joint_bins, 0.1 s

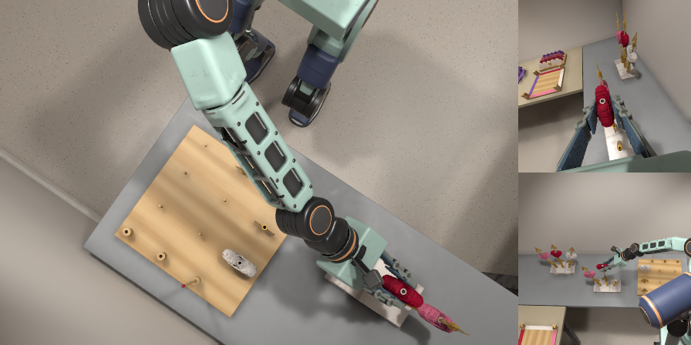R joints 2 51 53 101 18 15 101, 433 508 1030, -2 77 -64, 100 2 0, 28. Torso joints 410. Base. Camera 516 261 2158, -10 -6 -99, -57 82 0

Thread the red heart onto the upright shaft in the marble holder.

128 135 127 128 127 124 124 42 128 128 128 128
